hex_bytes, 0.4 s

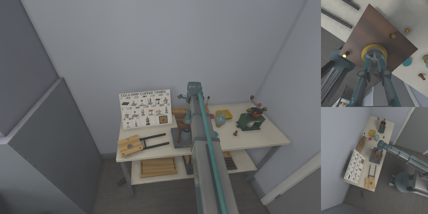R 193 671 707, 0 100 -1, 68 1 73, 12. Camera 921, 0 64 77, 100 0 0

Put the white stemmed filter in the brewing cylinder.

80280188F800800800B6B
